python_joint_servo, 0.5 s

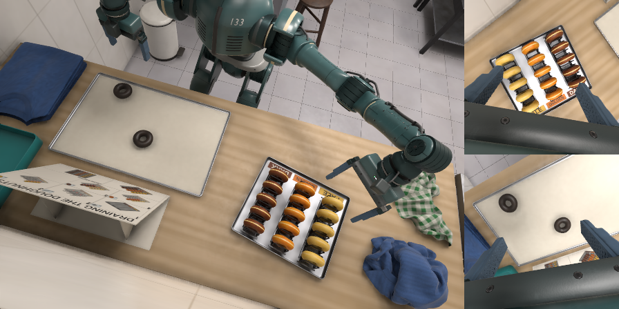R joints 140 42 -109 105 -51 97 -121, 377 -176 1107, 0 0 -100, 0 100 0, 110. L joints 108 59 -63 39 86 -109 125, 507 558 1112, 34 -28 -90, -64 -77 0, 108. Torso joints 308. Base. Camera 821 337 1738, -40 -11 -91, -45 89 9
right.servo_j([2.442, 0.731, -1.898, 1.827, -0.894, 1.694, -2.112])
right.gripper.move(0.110)
left.servo_j([1.879, 1.034, -1.102, 0.685, 1.501, -1.911, 2.179])
left.gripper.move(0.108)
torso.move(0.308)
base.move(0.000, 0.000, 0.000)

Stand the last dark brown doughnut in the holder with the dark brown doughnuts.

finish()
